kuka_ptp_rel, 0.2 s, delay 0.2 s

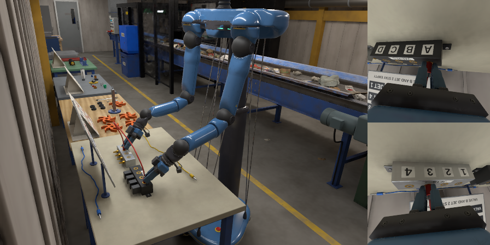R joints -4 0 87 10 -41 -13, 583 -158 68, 70 16 -69, -22 98 0, 14. L joints 9 11 73 34 -50 -51, 631 208 68, 64 -33 -70, 46 89 0, 14. Torso joints 818. Base. Camera 1111 1212 795, -52 -77 -37, -83 56 1

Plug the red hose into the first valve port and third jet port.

R: GRIP(0.0)
L: GRIP(0.0)
